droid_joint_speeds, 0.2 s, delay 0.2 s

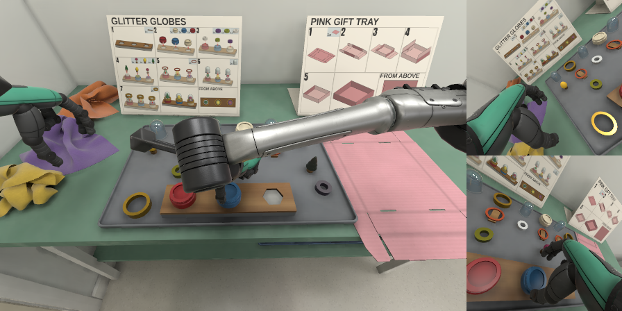R joints 107 20 -96 122 -121 104 -60, 421 7 73, 0 -2 -100, 94 -35 1, 68, tips 15 5 124, 24 88 126, 6 88 125, -10 40 64, -21 39 58. L joints 117 94 -89 134 79 -71 36, 443 300 166, 0 0 -100, -99 11 0, 68, tips 15 -5 124, 24 -89 126, 6 -88 126, -10 -41 66, -22 -39 60. Torso joints 175. Base. Head 0 35. Camera 180 0 417, 68 0 -74, 0 -100 0

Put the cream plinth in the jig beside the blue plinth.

[0.00, -0.15, -0.06, -0.96, 0.06, -0.09, -0.17, 0.29, 0.000, 0.000, 0.000, 0.000, 0.000, 0.000, 0.000, 0.000, 0.000, 0.000, 0.000, 0.000, 0.000, 0.000, 0.000, 0.02, 0.01, 0.02, 0.00, 0.02, -0.02, -0.01, 0.29, 0.000, 0.000, 0.000, 0.000, 0.000, 0.000, 0.000, 0.000, 0.000, 0.000, 0.000, 0.000, 0.000, 0.000, 0.000, -0.007, 0.000, 0.000, 0.00, 0.00, 0.00]
